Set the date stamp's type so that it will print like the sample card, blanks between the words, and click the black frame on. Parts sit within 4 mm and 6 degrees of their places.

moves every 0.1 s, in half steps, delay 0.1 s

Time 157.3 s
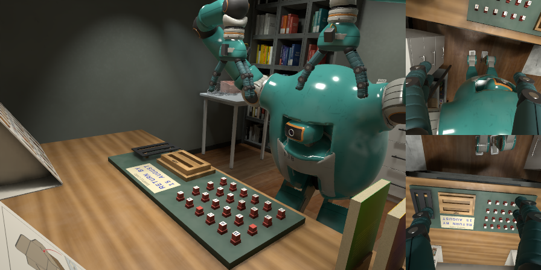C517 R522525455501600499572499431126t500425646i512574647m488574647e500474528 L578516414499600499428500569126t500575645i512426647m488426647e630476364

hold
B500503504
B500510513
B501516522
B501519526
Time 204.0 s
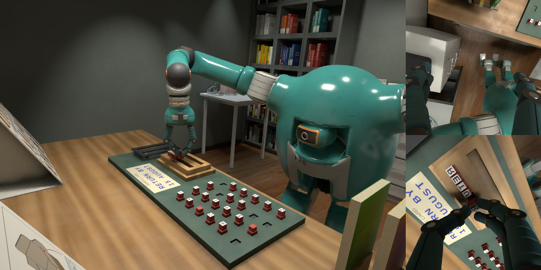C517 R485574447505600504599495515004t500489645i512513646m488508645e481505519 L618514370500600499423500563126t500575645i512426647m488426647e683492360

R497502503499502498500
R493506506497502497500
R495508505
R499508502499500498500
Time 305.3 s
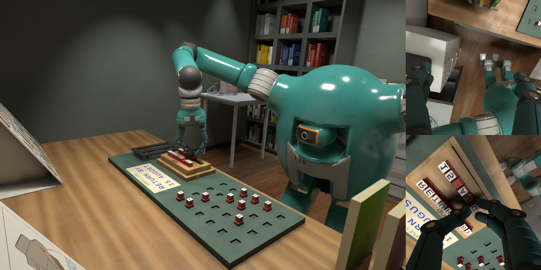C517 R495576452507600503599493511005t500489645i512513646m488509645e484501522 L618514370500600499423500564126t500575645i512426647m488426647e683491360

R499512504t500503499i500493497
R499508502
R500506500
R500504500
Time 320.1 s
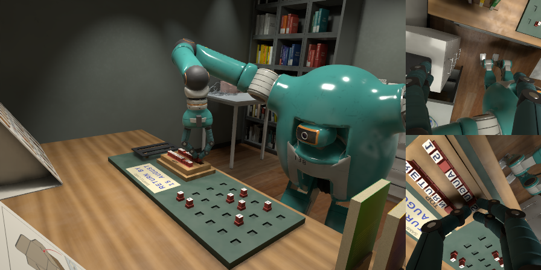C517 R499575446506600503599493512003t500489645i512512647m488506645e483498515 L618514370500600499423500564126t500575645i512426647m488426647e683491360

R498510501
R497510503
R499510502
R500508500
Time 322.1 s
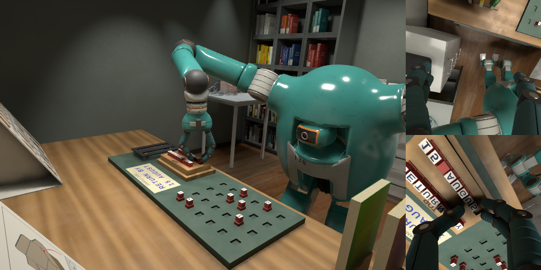C517 R499576447506600503599493512025t500477646i512520647m488519646e483498516 L618514370500600499423500564126t500575645i512426647m488426647e683491360

R516468475
R524478452
R531488433e501470423
R540494420500498500500
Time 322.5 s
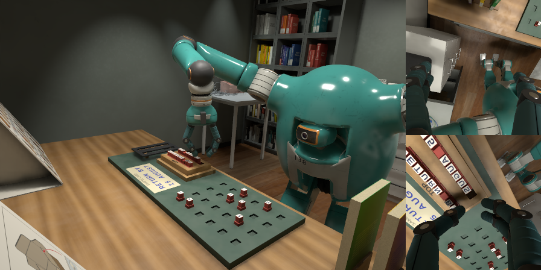C517 R504571437506600504599493512024t500478646i512520647m488520646e483494505 L618514370500600499423500564126t500575645i512426647m488426647e683491360

R542496413
R544500413
R544500413
R544504413499498502500e530486402
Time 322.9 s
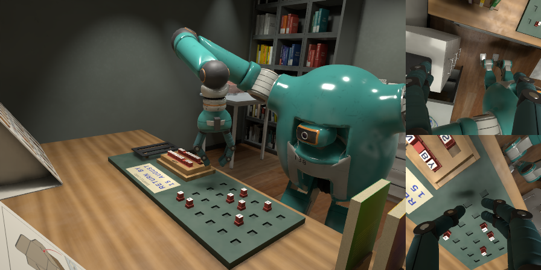C517 R513570418506600504599493512024t500478646i512520647m488520646e485490483 L618514370500600499423500564126t500575645i512426647m488426647e683491360

R542510415
R535518427
R524532447
R514536469
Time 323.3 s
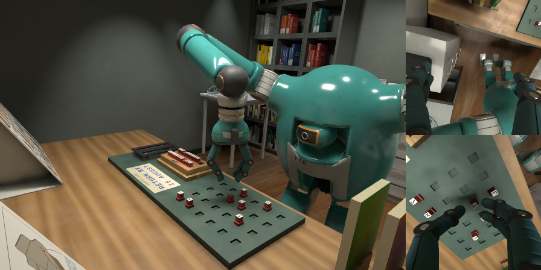C517 R521575402505600504599494513024t500478646i512520647m488520646e491491465 L618514370500600499423500564126t500575645i512426647m488426647e683491360

R506532486
R501520498
R501508502500498500500
hold
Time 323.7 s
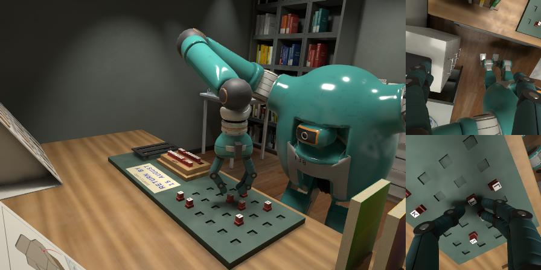C517 R522579400505600504599494514024t500478646i512520647m488520646e491494462 L618514370500600499423500564126t500575645i512426647m488426647e683491360

hold
hold
R498516501t500506500i500494500m500496501
R496528499
R498526499t500506500i500494500
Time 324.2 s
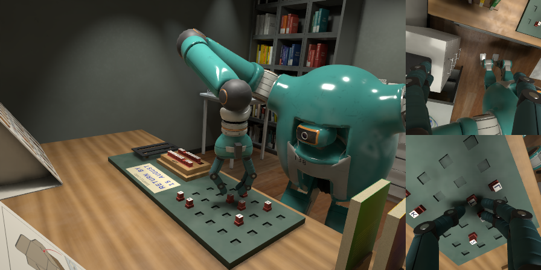C517 R521582400505600504599494514020t500481646i512518647m488518647e491495461 L618514370500600499423500564126t500575645i512426647m488426647e683491360

R500514500t500506500i500494500m500494500
R501506502t500505500i500494500m500494500
Rt500502499i500498499m500497499
Rt500504498i500497498m500497498
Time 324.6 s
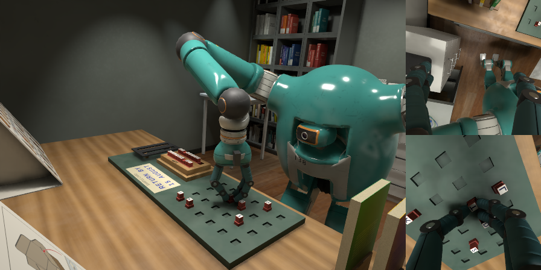C517 R521584400505600504599494514008t500487646i512512647m488512647e491496461 L618514370500600499423500564126t500575645i512426647m488426647e683491360

Rt500507497i500495498m500496498
R500492500i500494498
R500482500
R499466502i500493497
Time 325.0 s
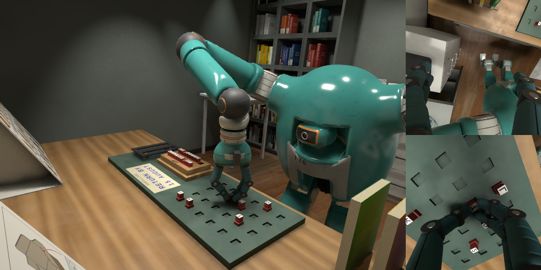C517 R521583400505600504599494514004t500489645i512513647m488509645e491495461 L618514370500600499423500564126t500575645i512426647m488426647e683491360

R496452507
R487448529
R476454555
R465468574e477480581
